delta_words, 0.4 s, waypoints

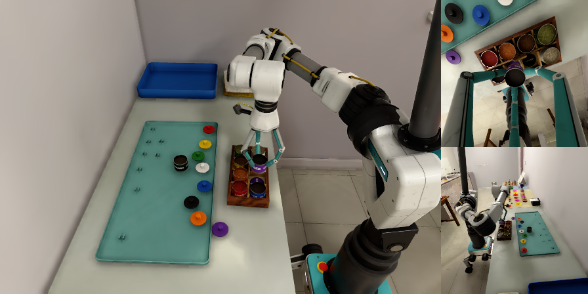R 124 637 645, 1 100 1, 84 -2 54, 42, tips 0 -26 198, 24 15 199, -23 14 199. Base. Camera 753, 0 67 74, 100 0 0

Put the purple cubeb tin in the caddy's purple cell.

R right 1 down 9 near 1 tipaway 0 close 15t500518495i476485491m524485491 B500500500
